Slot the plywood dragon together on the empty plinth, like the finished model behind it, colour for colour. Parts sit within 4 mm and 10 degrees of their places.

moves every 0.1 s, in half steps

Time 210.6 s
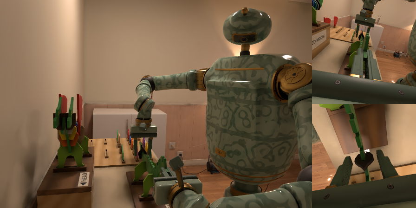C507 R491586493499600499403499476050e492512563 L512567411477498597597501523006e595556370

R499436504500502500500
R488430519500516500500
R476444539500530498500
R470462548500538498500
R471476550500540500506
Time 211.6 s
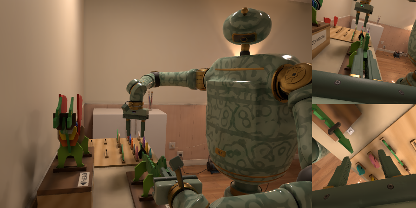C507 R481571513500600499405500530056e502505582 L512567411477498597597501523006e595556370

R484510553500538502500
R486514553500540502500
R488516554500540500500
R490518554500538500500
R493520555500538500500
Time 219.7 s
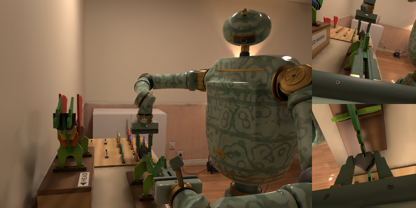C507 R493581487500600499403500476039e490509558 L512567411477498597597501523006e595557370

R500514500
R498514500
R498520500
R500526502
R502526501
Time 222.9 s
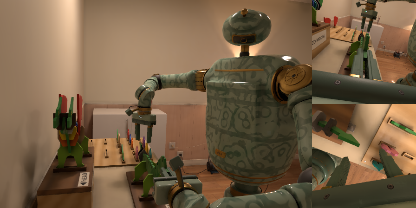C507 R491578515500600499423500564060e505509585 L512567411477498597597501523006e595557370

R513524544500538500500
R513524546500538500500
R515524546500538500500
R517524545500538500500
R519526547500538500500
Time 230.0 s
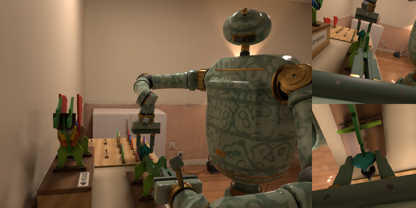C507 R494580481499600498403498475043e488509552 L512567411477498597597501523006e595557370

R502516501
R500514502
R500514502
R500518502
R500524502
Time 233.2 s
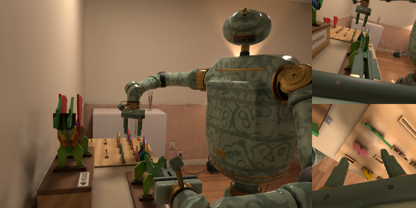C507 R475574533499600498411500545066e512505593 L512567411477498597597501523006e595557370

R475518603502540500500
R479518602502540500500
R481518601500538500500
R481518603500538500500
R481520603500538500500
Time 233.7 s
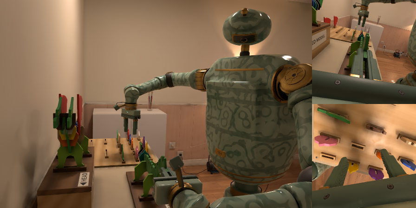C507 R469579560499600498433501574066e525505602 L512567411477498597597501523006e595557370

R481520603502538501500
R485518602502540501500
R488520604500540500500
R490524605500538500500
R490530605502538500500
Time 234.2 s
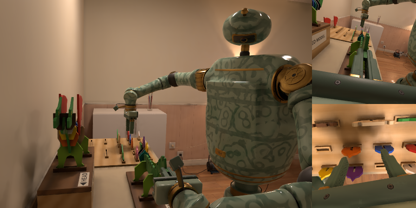C507 R466585587499600499463501593066e531504605 L512567411477498597597501523006e595557370

R492532598502536500500
R496524563500524502500
R499514523
hold
hold
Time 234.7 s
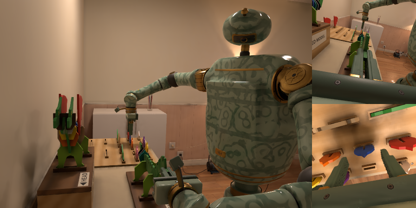C507 R465590598499600499477501597066e531505605 L512567411477498597597501523006e595557370

hold
hold
R502524500
R504548501
R502558501501500498500
R500550502
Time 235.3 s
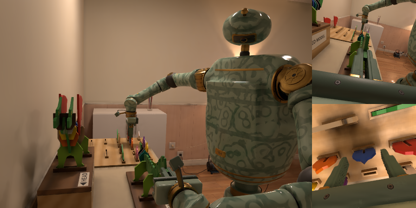C507 R465598598500600499477501597066e528506603 L512567411477498597597501523006e595557370

R500534500
R502516500
R502506500
hold
hold
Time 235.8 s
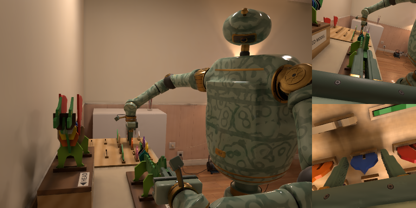C507 R465603598500600500477500597066e526508602 L512567411477498597597501523006e595557370

R500498500500498500460
R500498500500500500460
R500498500500500502460
R500500500500500502490
R500500502500500500490
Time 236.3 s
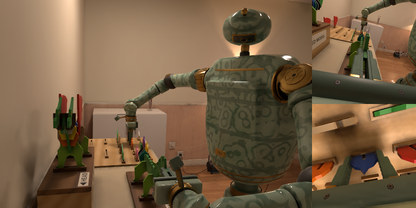C507 R465603598499600500476500597049e526508602 L512567411477498597597501523006e595557370

R500500502500500500490
hold
hold
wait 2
R502466500
R503432493500498500500
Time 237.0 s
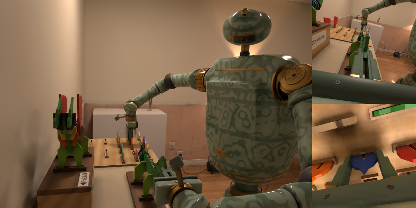C507 R465601598499600500476500597049e527507603 L512567411477498597597501523006e595557370

R502420467500488500500
R505430435500478498500
R506438414500472498500
R507444408500468498500
R510456403498466499500
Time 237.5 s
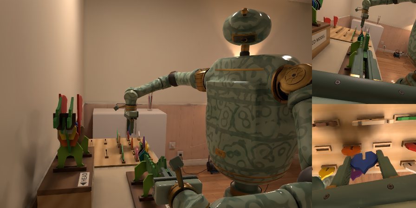C507 R467583582499600500458499591049e531504605 L512567411477498597597501523006e595557370

R513470398498464499500
R515478398500464500500
R517480397500464500500
R519480399498464500500
R521480398498462499500
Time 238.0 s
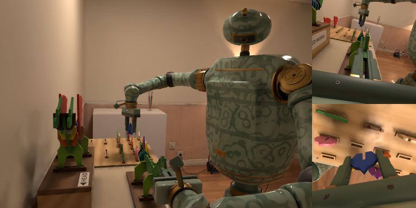C507 R470576555499600500431500572049e525505602 L512567411477498597597501523006e595557370

R523480398500462498500
R524482400500464500500e450504464
R524482400500464500500e450500463
R526482401498464500500e448504455
R528484401498464499500e447502451
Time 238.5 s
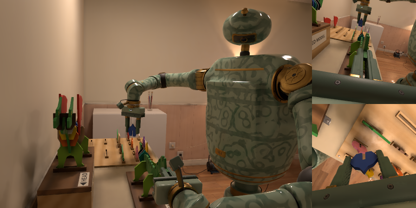C507 R476571529499600500411500545049e512507592 L512567411477498597597501523006e595557370

R530484402500464498500e445502443
R530482402500464500500
R532484402500464500500
R534488401498464500500
R535494403498464500500
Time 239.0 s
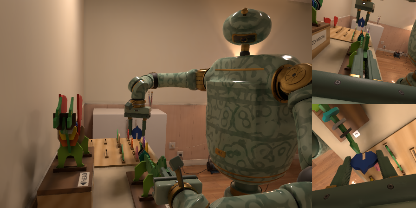C507 R484568503500600500401500513049e497507574 L512567411477498597597501523006e595557370

R537500405498462500500
R539506404500462500500
R541514404500464500500
R541520412498468500500
R526522446498478500500
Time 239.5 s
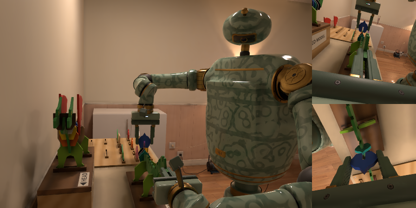C507 R494570478500600500402500480049e488509550 L512567411477498597597501523006e595557370

R510520481
R502512500
R500504502
hold
hold
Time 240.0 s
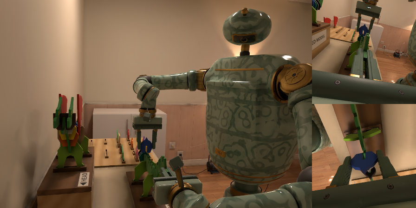C507 R496573475500600499403499476049e488511547 L512567411477498597597501523006e595557370

R498502500
R498508499
R500514500
R502516500
R502518500
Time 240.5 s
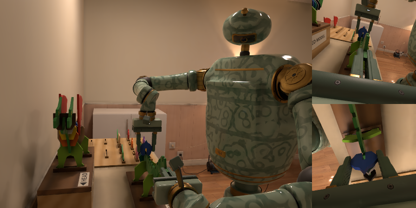C507 R495576475500600499403499476049e488513547 L512567411477498597597501523006e595557370

R502518500
R502516501
R502514501
R500512502
R500514500
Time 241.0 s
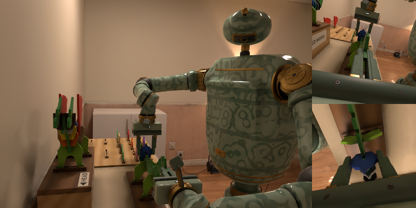C507 R496579475500600499403499476049e488514547 L512567411477498597597501523006e595557370

R500524500
R500530500
R500532502
R500530502500500500500
R500520502
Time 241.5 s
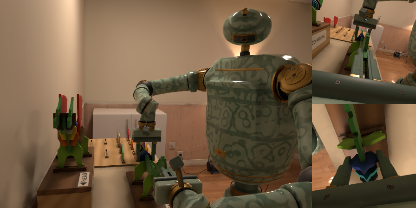C507 R495586475500600499403500477049e489518546 L512567411477498597597501523006e595557370

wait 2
R500504502
R500502502502500500515
hold
R500500500
hold
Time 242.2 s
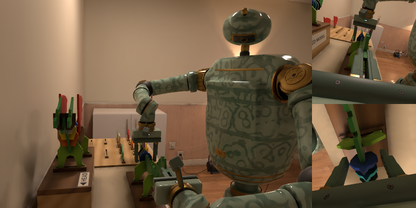C507 R495586475500600500403500477064e488518546 L512567411477498597597501523006e595557370

hold
hold
R500466502
R499436506500502500500
R490432535500516500500
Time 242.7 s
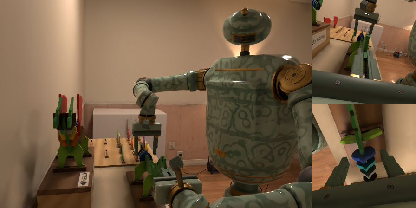C507 R495578476500600500402500478064e488514547 L512567411477498597597501523006e595557370

R481450568500530500500
R477466586500538500500
R478478588500540500508
R481492587500540500500
R484502588500538500500
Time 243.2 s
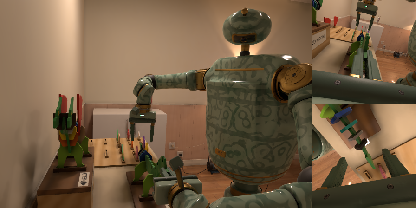C507 R490572498499600499401500513072e494510569 L512567411477498597597501523006e595557370

R484508590502538500500
R486510590502538500500
R488512589500538500500
R490512589500538500500
R493512590502538500500
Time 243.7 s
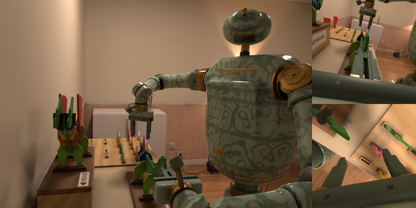C507 R486575522500600499411500546072e508509589 L512567411477498597597501523006e595557370

R493512590502540500500
R495512592500540500500
R497512593500538500500
R499512593500538500500
R499514593500538500500
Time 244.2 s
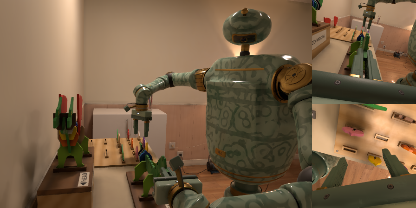C507 R485578546500600499433501574072e526505602 L512567411477498597597501523006e595557370

R501514592500538500500
R503514592502538500500
R506516593502540500500e557490525
R508522595500538502500e556492520
R510530594500538502500
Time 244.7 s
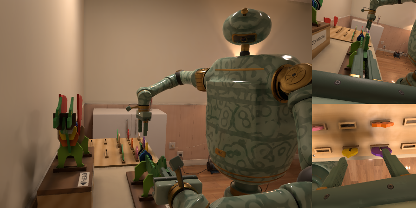C507 R486583571499600499463500593072e541501609 L512567411477498597597501523006e595557370

R511532590500536500500
R508524558500524500500
R503514522
hold
hold
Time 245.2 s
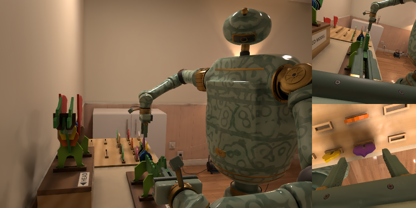C507 R488588581499600499477501597072e546500610 L512567411477498597597501523006e595557370

hold
hold
R502528500
R502556500502498500500
R500564500
R500554500
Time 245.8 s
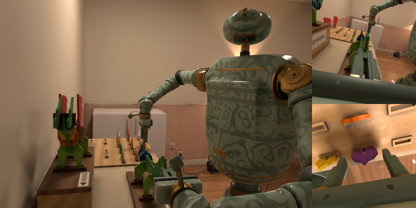C507 R488597581500600500476500597072e541502609 L512567411477498597597501523006e595557370

R500536500
R500518500
R500506500
hold
hold
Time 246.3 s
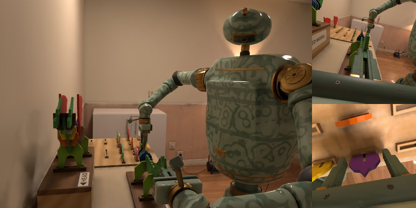C507 R488602581499600500476500597072e538503608 L512567411477498597597501523006e595557370

R502500500500500500460
R502500500500500500460
R500498500500500500460
R500498500500500500490
R500498500500500500490
R500500502500500500490
hold
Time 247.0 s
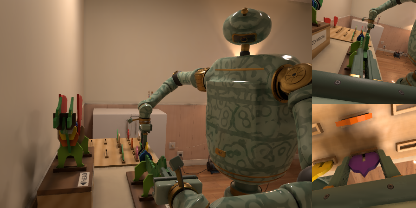C507 R488602581499600500476500597055e538503608 L512567411477498597597501523006e595557370

R502500500
hold
hold
hold
R500470500
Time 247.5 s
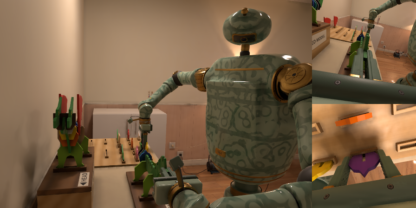C507 R488602581500600500476500597055e538503608 L512567411477498597597501523006e595557370

R499442494500498500500
R498428467500488500500
R495430437500478500500e502502501
R493436417500470500500
R493442411500468498500
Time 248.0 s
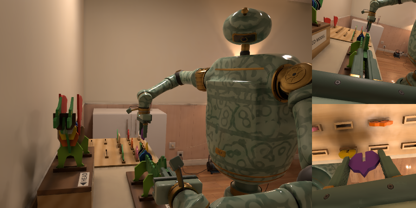C507 R487584567499600500460499592055e541501609 L512567411477498597597501523006e595556370

R496454406500466498500
R497464402498464499500
R499470402498464500500
R502472403500464500500
R504472403500464500500
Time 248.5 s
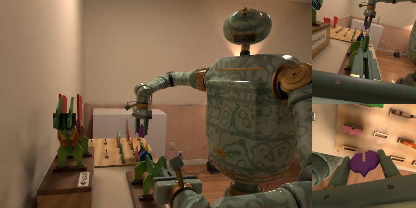C507 R486575542499600500433500574055e526504603 L512567411477498597597501523006e595556370

R504474404500464500500
R504474404498464500500
R506474404498464499500
R508474404500464498500
R510478405500464500500
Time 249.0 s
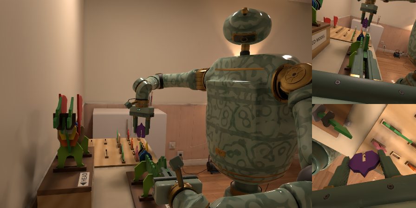C507 R488568516500600500412500548055e508508588 L512567411477498597597501523006e595556370

R512480405498464500500
R513484407498464500500e444498421
R515486406500464500500e447494414
R517490408500464500500e453492415
R519490407498464500500e461494413
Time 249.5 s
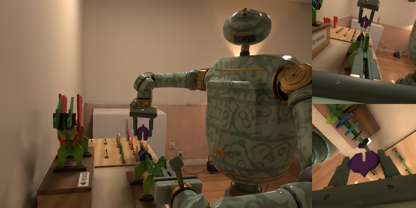C507 R491565491500600500401500516055e493507566 L512567411477498597597501523006e595557370

R522494409498464500500e469498411
R523500408498464500500
R524510410498464500500
R526522410498464500500
R525528416500466500500
